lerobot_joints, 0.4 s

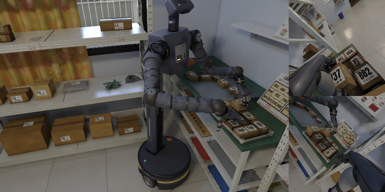R joints 56 49 -60 85 104 -61 -56, 559 -195 246, 3 13 -99, 23 96 14, 96, tips 15 -12 123, 21 106 124, 4 106 125, -13 107 122, -28 104 102. L joints 13 28 -17 109 37 -74 -6, 509 193 168, 0 0 -100, -86 52 0, 68, tips 15 -4 124, 21 -87 125, 4 -87 125, -12 -87 121, -28 -86 109. Torso joints 873. Base. Camera 806 -1077 940, -60 61 -52, 73 68 -4
{"right_j1.pos": 55.6, "right_j2.pos": 48.9, "right_j3.pos": -60.2, "right_j4.pos": 84.5, "right_j5.pos": 104.1, "right_j6.pos": -61.5, "right_j7.pos": -56.4, "right_grip.pos": 100, "right_thumb_x.pos": 15.0, "right_thumb_y.pos": -12.1, "right_thumb_z.pos": 123.0, "right_index_x.pos": 21.1, "right_index_y.pos": 105.7, "right_index_z.pos": 124.2, "right_middle_x.pos": 4.0, "right_middle_y.pos": 106.4, "right_middle_z.pos": 125.3, "right_ring_x.pos": -12.5, "right_ring_y.pos": 106.7, "right_ring_z.pos": 121.6, "right_little_x.pos": -28.2, "right_little_y.pos": 104.4, "right_little_z.pos": 102.2, "left_j1.pos": 13.0, "left_j2.pos": 28.3, "left_j3.pos": -17.2, "left_j4.pos": 108.6, "left_j5.pos": 36.5, "left_j6.pos": -73.6, "left_j7.pos": -5.8, "left_grip.pos": 71, "left_thumb_x.pos": 15.5, "left_thumb_y.pos": -4.3, "left_thumb_z.pos": 124.4, "left_index_x.pos": 20.5, "left_index_y.pos": -87.5, "left_index_z.pos": 125.3, "left_middle_x.pos": 4.3, "left_middle_y.pos": -87.4, "left_middle_z.pos": 125.1, "left_ring_x.pos": -11.9, "left_ring_y.pos": -87.4, "left_ring_z.pos": 121.4, "left_little_x.pos": -28.1, "left_little_y.pos": -86.3, "left_little_z.pos": 109.2, "t1.pos": 872.5, "forward.pos": 0.0, "left.pos": 0.0, "turn_left.pos": 0.0}

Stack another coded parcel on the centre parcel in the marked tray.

{"right_j1.pos": 55.5, "right_j2.pos": 49.0, "right_j3.pos": -60.2, "right_j4.pos": 84.6, "right_j5.pos": 104.1, "right_j6.pos": -61.5, "right_j7.pos": -56.3, "right_grip.pos": 100, "right_thumb_x.pos": 14.9, "right_thumb_y.pos": -12.0, "right_thumb_z.pos": 123.1, "right_index_x.pos": 21.1, "right_index_y.pos": 105.6, "right_index_z.pos": 124.3, "right_middle_x.pos": 3.9, "right_middle_y.pos": 106.3, "right_middle_z.pos": 125.3, "right_ring_x.pos": -12.6, "right_ring_y.pos": 106.7, "right_ring_z.pos": 121.6, "right_little_x.pos": -28.2, "right_little_y.pos": 104.3, "right_little_z.pos": 102.2, "left_j1.pos": 11.9, "left_j2.pos": 28.7, "left_j3.pos": -17.4, "left_j4.pos": 107.2, "left_j5.pos": 37.7, "left_j6.pos": -71.2, "left_j7.pos": -8.1, "left_grip.pos": 56, "left_thumb_x.pos": 14.9, "left_thumb_y.pos": -20.5, "left_thumb_z.pos": 124.3, "left_index_x.pos": 20.1, "left_index_y.pos": -79.6, "left_index_z.pos": 125.3, "left_middle_x.pos": 4.8, "left_middle_y.pos": -82.8, "left_middle_z.pos": 124.5, "left_ring_x.pos": -12.4, "left_ring_y.pos": -85.8, "left_ring_z.pos": 121.4, "left_little_x.pos": -27.1, "left_little_y.pos": -84.3, "left_little_z.pos": 109.2, "t1.pos": 872.5, "forward.pos": 0.0, "left.pos": 0.0, "turn_left.pos": 0.0}
